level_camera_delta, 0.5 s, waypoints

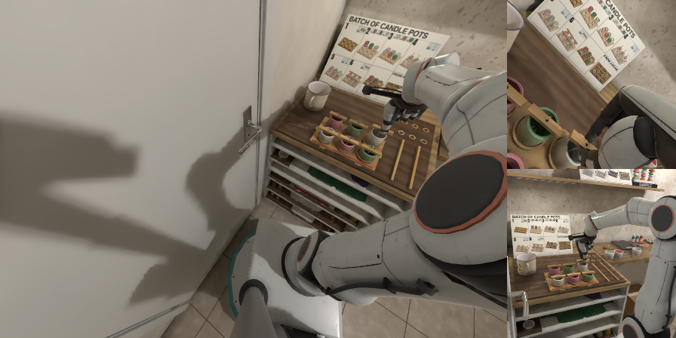R 497 467 462, 19 98 -7, 58 -5 81, 2, tips 22 50 176, 23 83 178, 9 63 92, -15 60 82, -31 59 74. Camera 578, 0 86 51, 100 0 0

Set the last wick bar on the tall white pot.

R500511500496500503499t501506498i501494498m500499500r500500500l501500500
